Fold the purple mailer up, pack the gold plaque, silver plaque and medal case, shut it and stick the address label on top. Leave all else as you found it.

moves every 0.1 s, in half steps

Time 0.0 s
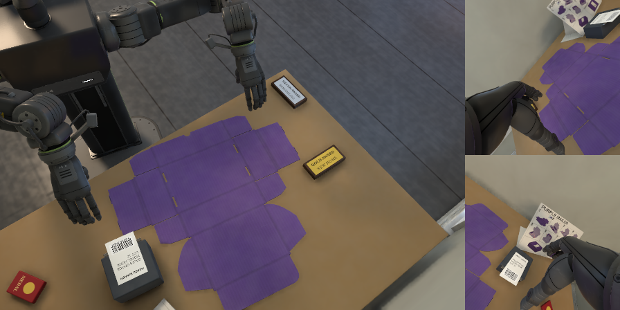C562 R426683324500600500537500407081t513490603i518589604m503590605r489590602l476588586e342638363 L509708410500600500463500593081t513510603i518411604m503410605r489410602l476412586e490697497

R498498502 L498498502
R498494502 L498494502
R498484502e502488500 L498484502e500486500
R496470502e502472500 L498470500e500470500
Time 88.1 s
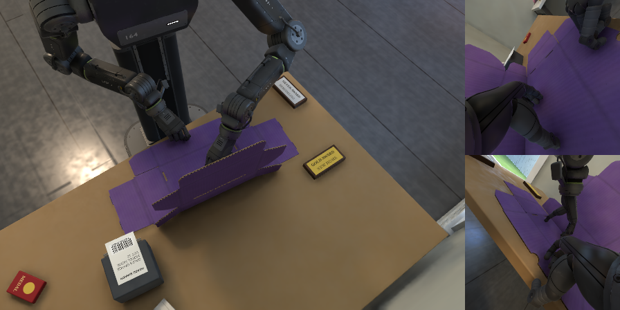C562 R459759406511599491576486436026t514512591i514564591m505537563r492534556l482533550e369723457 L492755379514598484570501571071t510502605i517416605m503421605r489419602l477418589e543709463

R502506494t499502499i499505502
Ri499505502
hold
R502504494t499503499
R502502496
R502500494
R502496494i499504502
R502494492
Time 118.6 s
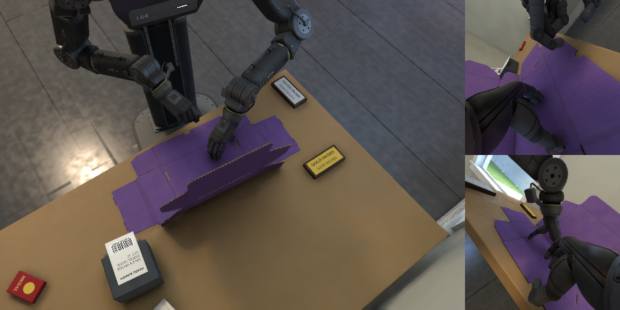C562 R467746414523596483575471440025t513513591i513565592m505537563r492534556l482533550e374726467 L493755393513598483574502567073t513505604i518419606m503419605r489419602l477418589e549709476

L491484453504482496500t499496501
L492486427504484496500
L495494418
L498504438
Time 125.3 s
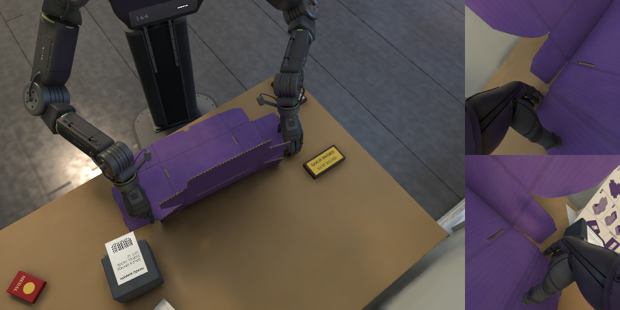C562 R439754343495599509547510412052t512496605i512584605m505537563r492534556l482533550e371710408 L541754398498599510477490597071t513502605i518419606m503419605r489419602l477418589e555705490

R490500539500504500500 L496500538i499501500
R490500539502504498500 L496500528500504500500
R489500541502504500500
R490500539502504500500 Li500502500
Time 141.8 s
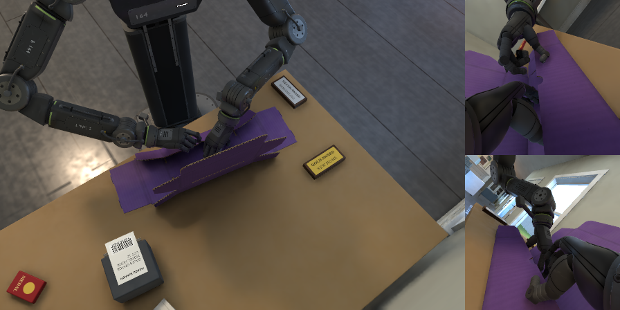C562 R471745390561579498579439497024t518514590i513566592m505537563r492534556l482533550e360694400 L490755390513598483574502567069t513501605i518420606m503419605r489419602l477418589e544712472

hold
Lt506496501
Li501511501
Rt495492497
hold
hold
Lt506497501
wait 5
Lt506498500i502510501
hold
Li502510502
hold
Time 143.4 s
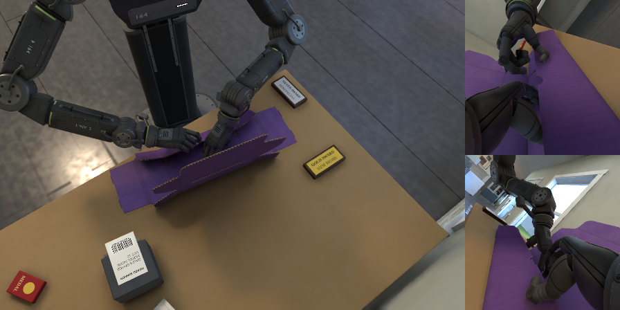C562 R471745390561579498579439497024t517514590i513566592m505537563r492534556l482533550e360694400 L490755390513598483574501567070t513502604i518420605m503419605r489419602l477418589e544712472

Rt495491498
hold
Li502509501
Lt505499500
R500516492
Re506498492
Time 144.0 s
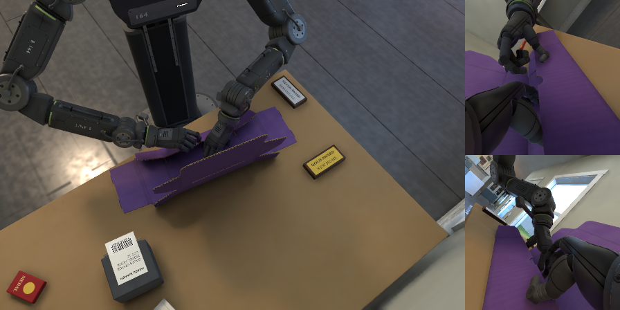C562 R471745390561579498579439497024t518514590i513566592m505537563r492534556l482533550e360694400 L490755390513598483574502567070t513502604i518420606m503419605r489419602l477418589e544712472

Rt496491498e511492487
Re513486481 Lt506498501
Re515482477 Li502508500
Re518478473
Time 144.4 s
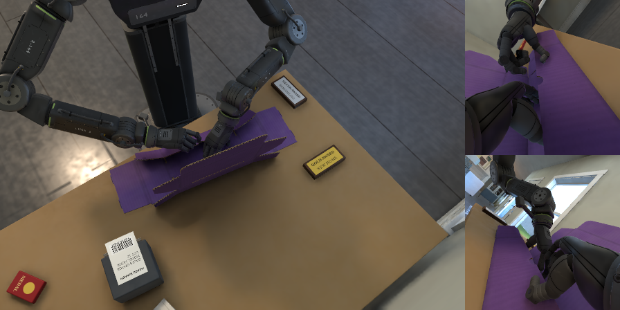C562 R471745390561579498579439497024t518514590i513566592m505537563r492534556l482533550e361691397 L490755390513598483574502567070t513502605i518420606m503419605r489419602l477418589e544712472

R498512498500500500500e513480479
R496502506500502502500
R493490516500504502500 Li502508501
R491480521500504502500
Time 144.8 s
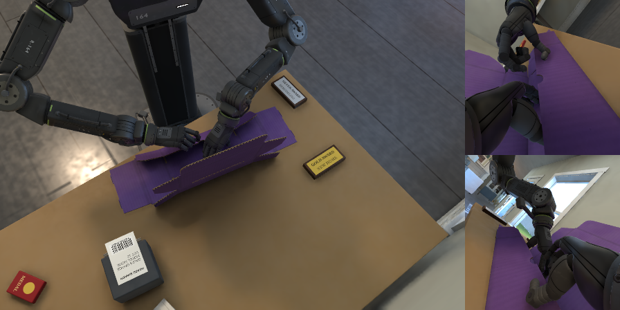C562 R470744391559580497580440495030t515509591i513566592m505537563r492534556l482533550e360690397 L490755389513598483574501567070t513502605i518420605m503419605r489419602l477418589e544712472

R488476533500504504500 Li501507501
R481476549500506506500 Lt505498500
R473486554500508508500t500498497
R469496548500510508500 Lt504497500
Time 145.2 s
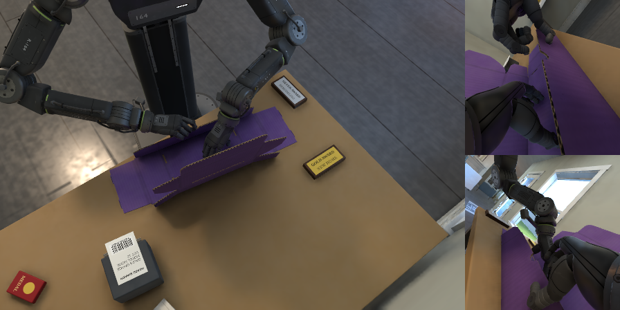C562 R467740399556583495582444492031t514508591i513566592m505537563r492534556l482533550e353700412 L490755390513598483574502567070t513502604i518420605m503419605r489419602l477418589e544712472

R474504538500508508500t502498497 Lt504497501i501506502
R478506535500508506500t500503499
R476488529500506506500t499505499
R467448516501504508500 Li501505501
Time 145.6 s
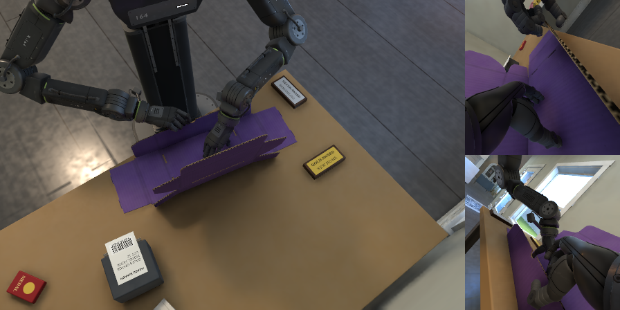C562 R462739404553585493584447489027t514511590i513566592m505537563r492534556l482533550e349704423 L490755390513598483574502567070t513502605i518420606m503419605r489419602l477418589e545712472

R453426489499504510500
R437436454495506510500t500501500
R427460423491510509500
R420476405490512507500 Li501504500
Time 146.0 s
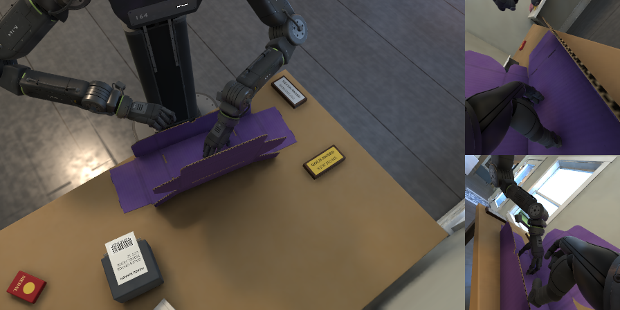C562 R451729396547587488586451487026t513513590i513566592m505537563r492534556l482533550e340693421 L490755390513598483574502567070t513502605i518420606m503419605r489419602l477418589e545712472

R418486405493510510500 Lt504498500
R413494410505510512500
R411504416519510517500 Lt504498500
R407510422531510520500
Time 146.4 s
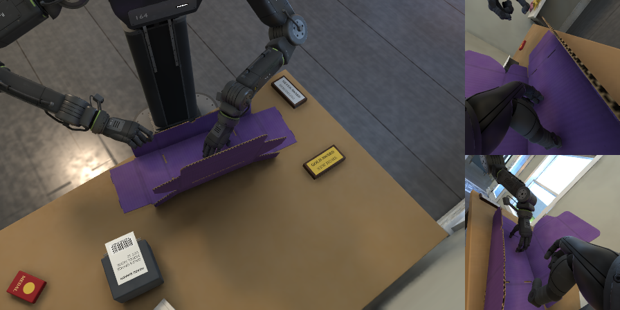C562 R436729381539591490589460480026t514513590i513566592m505537563r492534556l482533550e335673415 L490755390513598483574502567070t513502604i518420605m503419605r489419602l477418589e544712472

R422508439531508518500 Li501503500
R452502465521504509500 Li501503501
hold
hold
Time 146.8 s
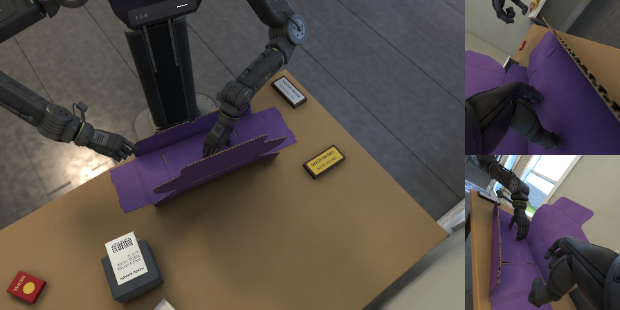C562 R427730375534594500591467473026t514513590i513566592m505537563r492534556l482533550e334668415 L490755390513598483574502567070t513502604i517420606m503419605r489419602l477418589e545712472

hold
hold
Lt504497501i502502500
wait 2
R504502502
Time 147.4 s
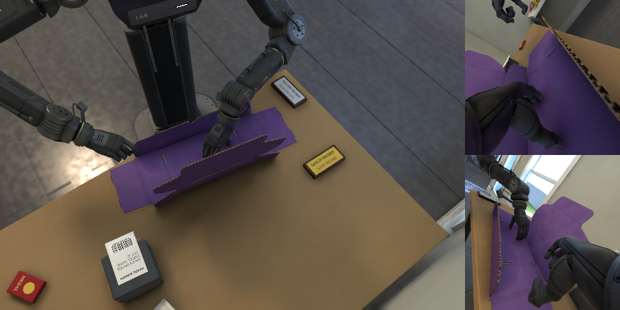C562 R427730375534594500591468473026t514513590i513566592m505537563r492534556l482533550e334668415 L490755390513598483574501567070t513502605i518420605m503419605r489419602l477418589e544712472

hold
R504500502
Li502501501
hold
hold
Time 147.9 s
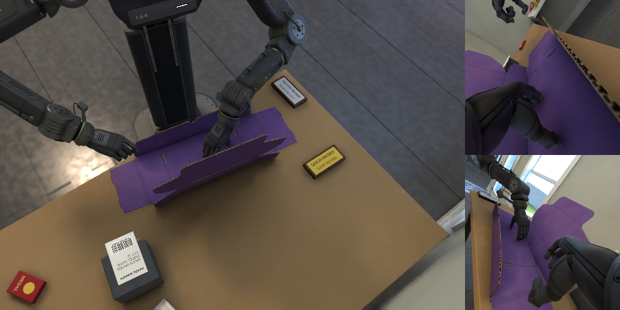C562 R428730375534594500591468473026t514513590i513566592m505537563r492534556l482533550e334668415 L490755390513598483574501567070t513501605i518420606m503419605r489419602l477418589e545712472

hold
Rt509505503i500506503m500500504
Rt530520502i501521506m499507523r500500513l500499503
Rt541537493i504540499m497541542r497517537l498504522
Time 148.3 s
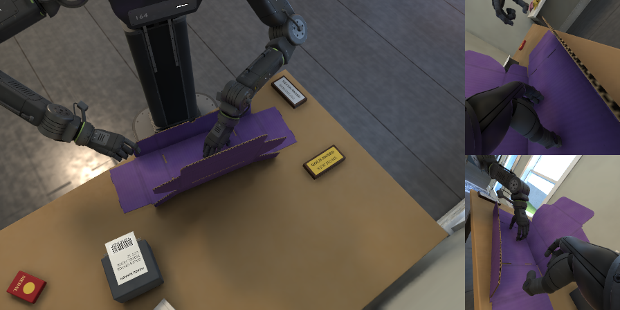C562 R428730375534594500591468473023t534524594i513580597m504539579r492532564l482532552e334668415 L490755390513598483574501567070t513501605i518420606m503419605r489419602l477418589e545712472

Rt534551480i506542490m499578527r494558541l490530537
Rt510554470i507531485m499579500r493584513l487562523 Lt504498500
Rt491540476i506513491r497565492l486564499 Li502500500
Rt489521485i504504496r500530485l490539485
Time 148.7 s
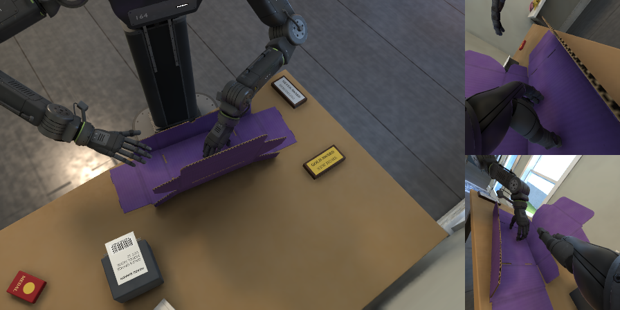C562 R428730375534594500591468473027t558580565i521618584m503620594r485610592l470588583e334668415 L490755390513598483574502567070t513502604i518420606m503419605r489419602l477418589e545712472

Rt492505499i502498502m500498501r501506495l497513490
Rt495495508i502493506m500466515r501482510l500498502 Lt504498501
Rt491488514i502483514m501423502r504437509l504466515
Rt484484514i502481514m501420463r506418477l512436499
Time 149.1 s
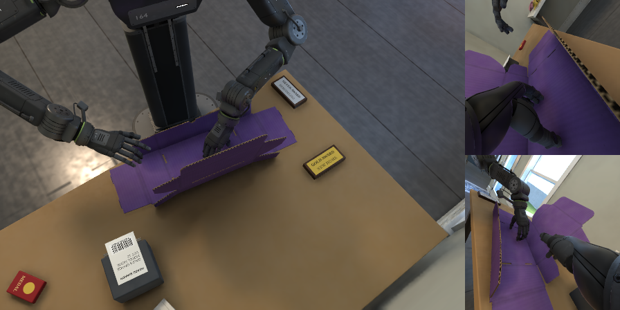C562 R428730375534594500591468473004t547580570i524610591m504583606r487590600l468591582e334668415 L490755390513598483574501567070t513501605i518420605m503419605r489419602l477418589e545712472

Rt481486509i501486509m501450449r504441450l513439470
Ri500492504r502478458l504466459
Rt493497501i499494503l504494474
Rt498498500m500500496r500500495l503501493
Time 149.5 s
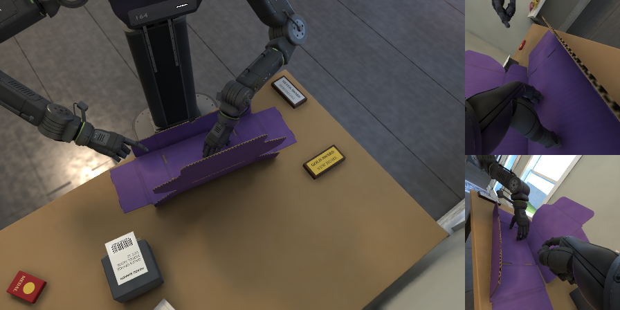C562 R428730375534594500591468473000t527567579i524594601m505533555r491531553l480531548e334668415 L490755390514598483574501567070t513501605i518420605m503419605r489419602l477418589e544712472

Ri500497501r500501496l501501497
R504500502500498500500
R514498505500494500500e504518500 Lt503499500i502499500
R527496510500490498500e508536500
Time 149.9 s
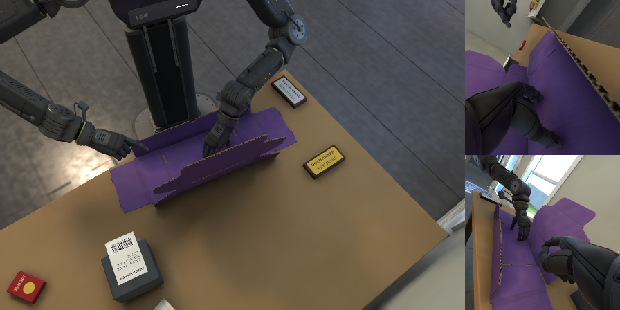C562 R429730376534594500591467475000t527566579i524592602m505533554r491532549l481532546e334669415 L490755390514598483574501567070t513501605i518420605m503419605r489419602l477418589e544712472

R535494510500488496500e510554507
R533492510498490494500e513568515
R524494505e512578529
R506498500500500498500e509580543
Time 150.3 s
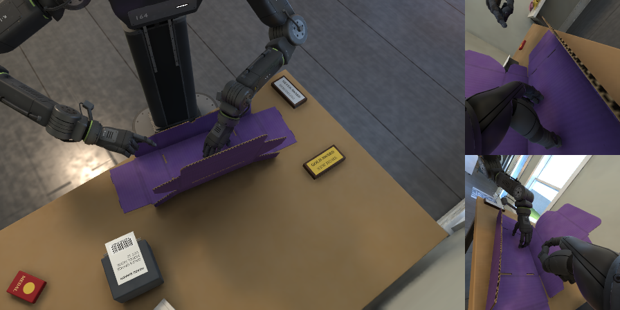C562 R434728378536593502592465480000t527566579i524592602m505533554r491532549l481532546e336679417 L490755390513598483574501568070t513501605i518420605m503419605r489419602l477418589e545712472

R484502493500506502500e509574553
R469508488500512504500e505562556
R465510488502514506500e503546550
R473508490e502528534
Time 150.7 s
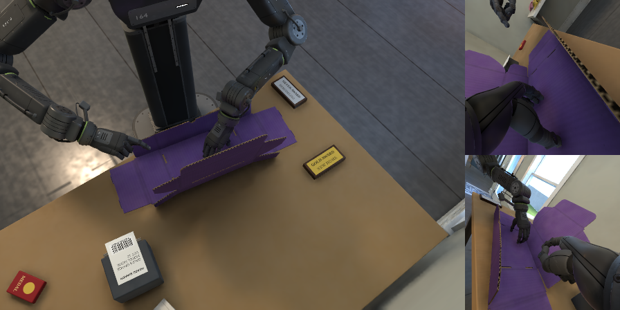C562 R429729376535594500591467475000t527566579i524592602m505533554r491532549l481532546e337691426 L490755390513598483574501568070t513501605i518419605m503419605r489419602l477418589e545712472

R484504495e501514518
R494502498500502502500
hold
hold
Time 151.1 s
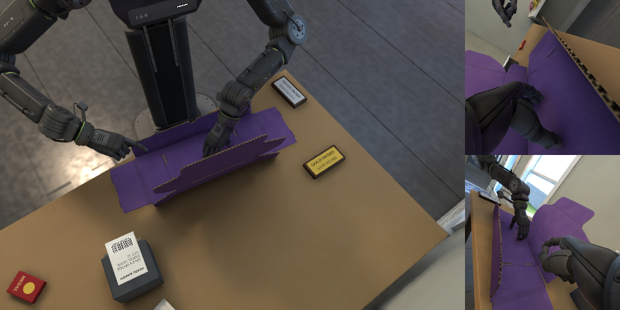C562 R428730376534594500591468473000t527566579i524592602m505533554r491532549l481532546e337692429 L490755390513598483574501568070t513501604i518420605m503419605r489419602l477418589e544712472

hold
R473522510493504510500
R444546523487506519500
R424562531480508527500
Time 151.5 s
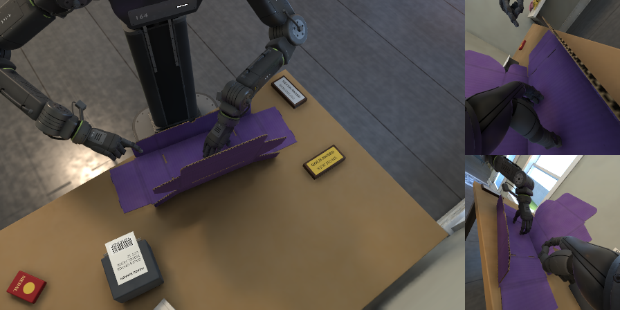C562 R422734378528596495592472472000t527566579i524592602m505533554r491532549l481532546e334690431 L490755390513598483574501568070t513501604i518420605m503419605r489419602l477418589e544712472

R420566535480510529500 Li502498501
R427568542478510529500
R439570550478508529500
R458572566478506525500e504530600
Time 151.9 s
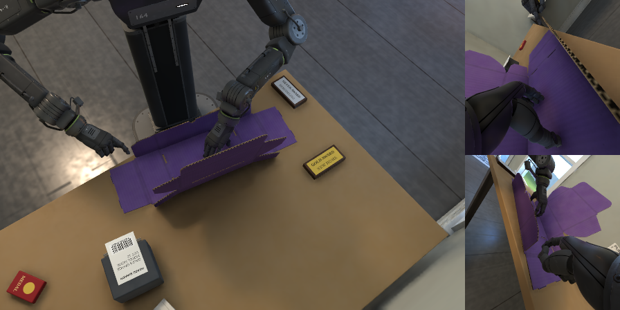C562 R409746385511598481594483470000t527566579i524592602m505533554r491532549l481532546e330685443 L490755390513598483574502568069t513501605i518420607m503419605r489419602l477418589e545712472

R479570577481504521500e517546611 Li502498499
R504552568487502513500e526550594
R525534552 Li502498498
R538522536498500504500
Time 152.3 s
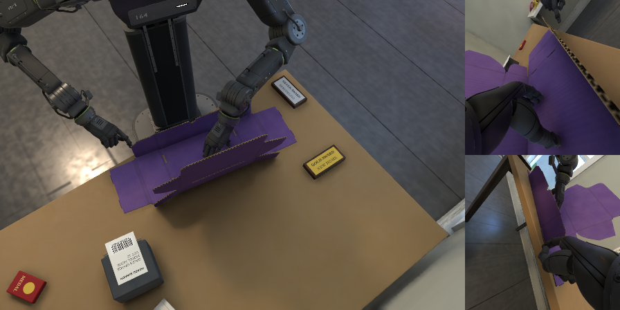C562 R409755395504596474595488470000t527566579i524592602m505533554r491532549l481532546e333693459 L490755390514598483574501568070t512501604i517419605m503419605r489419602l477418589e545712472

R539516524 Li502498499
R528510500504496500500
R516504473506492496500
R505502452510488497500 Lt504499501
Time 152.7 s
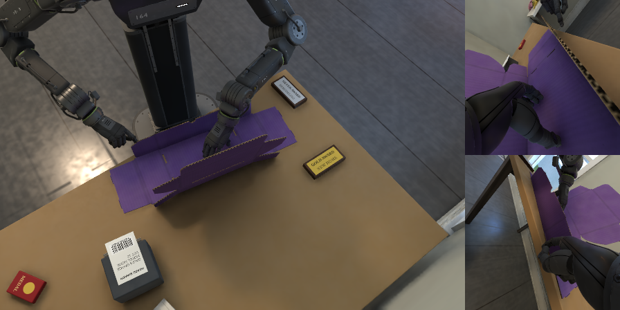C562 R414756395505597476595488473000t527566579i524592602m505533554r491532549l481532546e336698459 L490755390514598484574501568070t512501605i517419604m503419605r489419602l477418589e544712472

R503500444510486497500 Li502499501
R509496444510488495500
R515494449510490495500
R521492451510490495500
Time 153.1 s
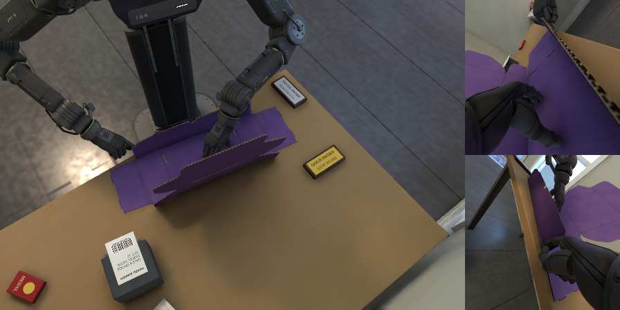C562 R416756386509598482597487479000t527566579i525592602m505533554r491532549l481532546e334695443 L490755390514598483574501568069t513501605i517419606m503419605r489419602l477418589e544712472

R527492452512490495500 Lt504500500
R543490451512486493500
R563490452515484491500i499500500
R581490461519480487500 Lt504501499
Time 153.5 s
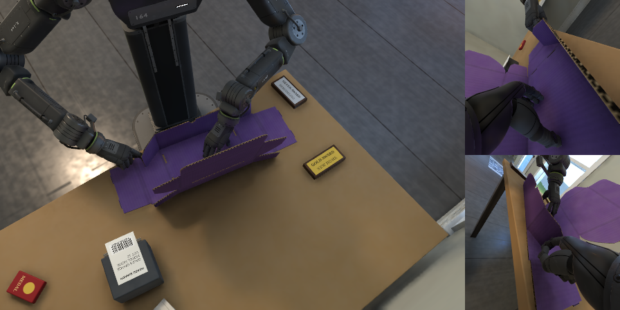C562 R424755379514599491598485486000t527566579i524590602m505533554r491532549l481532546e339698432 L490755390514598483574501568069t513501605i517419606m503419605r489419602l477418589e545712472

R592494478521476485500i499501500
R592500500521472487500
R585506517519468489500i499502500 Lt504501500
R563510522517468491500i500504499
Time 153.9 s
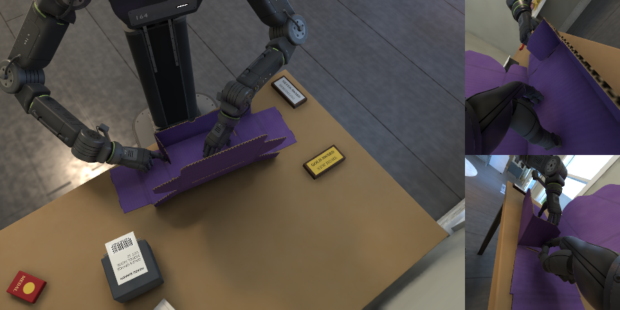C562 R439755379521598506598479500000t527566579i523590603m505533554r491532549l481532546e352707424 L490755390513598483574502567070t513502604i518419606m503419605r489419602l477418589e545712472

R543510519513468491500 Li502498499
R529508516510468493500
R523508513510468493500i501503499 Lt504500501
R521508511510468495500i502503499
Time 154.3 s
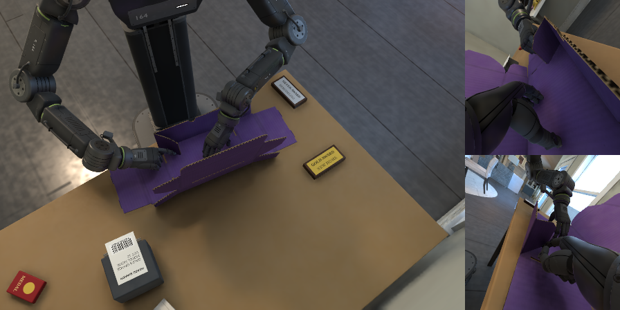C562 R443756382523596516595474515000t527566579i523593602m505533554r491532549l481532546e360711419 L490755390513598483574501567070t513502604i518419605m503419605r489419602l477418589e545712472

R521508511510468495500
R517508511508468497500i501501499e532496462
R515506511506468498500e527486456
R511506511504466500500i501500500e523480453
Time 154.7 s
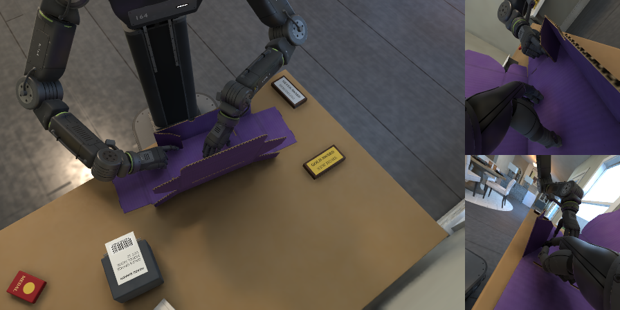C562 R447758384521594526589470534000t527566579i524595601m505533554r491532549l481532546e366711413 L490755390514598484574501568070t513501605i518419605m503419605r489419602l477418589e544712472

R509506511504466500500e527482456 Lt503500500
R509504511504466500500i501499500e529482458 Li502498501
R509504511504468500500i501498500e531482460 Lt503501500
R507502508504478500500e522488471
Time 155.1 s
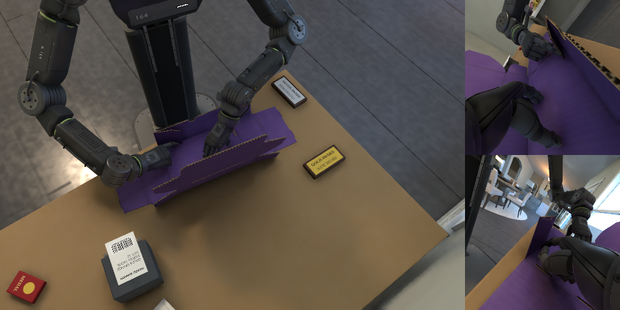C562 R448759386515593532581469550000t527566579i524593601m505533554r491532549l481532546e370708406 L490755390513598483574501567069t513501605i518419606m503419605r489419602l477418589e545712472

R504502504
R500500500500496500500i500499500
Ri500499501 Li502498499
Lt503502499
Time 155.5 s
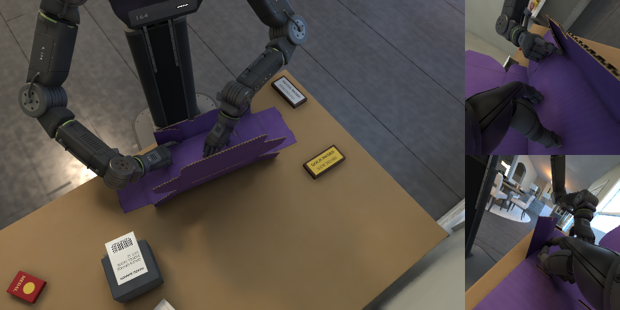C562 R448759387514593533579469552000t527566579i524593601m505533554r491532549l481532546e372707404 L490755390513598483574501567070t513501605i518420606m503419605r489419602l477418589e545712472

hold
hold
Ri501499500 Lt502502500i502498500
Ri501499500
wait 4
Lt502501500
Li501497499
R500500500500502500500
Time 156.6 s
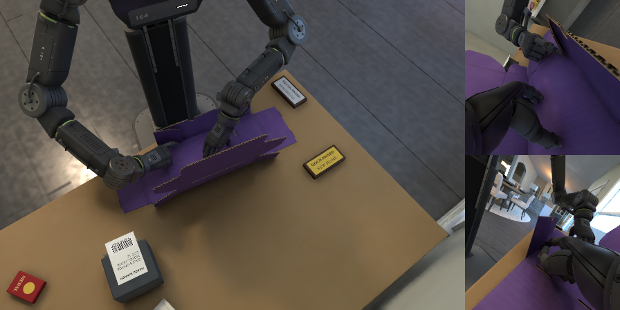C562 R448759387514593533580469552000t527566579i524592602m505533554r491532549l481532546e372707404 L490755390513598483574501568070t513502604i518419605m503419605r489419602l477418589e545712472

R496498496498516500500e478492505 Li501497500
R491496491496530500500
R487494487494540500500
R485492485494544500500 Lt502501501
